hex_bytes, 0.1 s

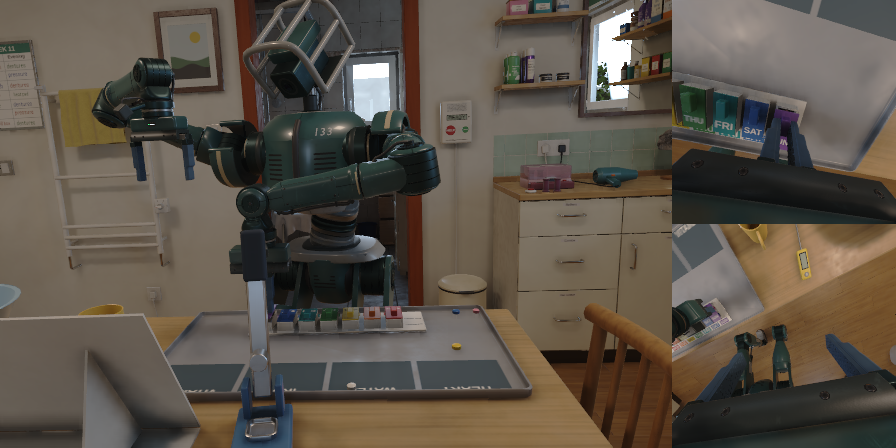R -370 79 1042, 0 100 0, -96 0 29, 110. L -157 335 907, 0 100 -1, -100 0 6, 11. Base. Camera 1191, -1 19 98, 100 5 0

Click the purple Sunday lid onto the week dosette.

800800800800800800000800800821800800800FFF800800800
